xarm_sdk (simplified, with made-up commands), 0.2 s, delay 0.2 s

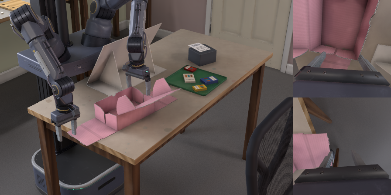R 495 -424 850, 1 -3 -100, -5 -100 3, 60. L 487 18 881, 7 0 -100, -100 -4 -7, 106. Base. Camera 1762 -1329 1897, -58 64 -50, 74 67 0
right.set_servo_cartesian([495.0, -424.4, 849.5, 178.1, -0.5, -2.7])
right.set_gripper_position(467)
left.set_servo_cartesian([487.3, 17.6, 880.6, -176.1, 0.0, -87.7])
left.set_gripper_position(818)
base.move(0.0, 0.0, 0.0)

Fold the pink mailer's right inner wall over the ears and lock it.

right.set_servo_cartesian([495.2, -425.8, 845.4, 178.0, 0.2, -2.9])
left.set_servo_cartesian([486.0, 17.8, 872.0, -177.8, 0.0, -88.0])
base.move(-0.1, 0.0, 0.0)
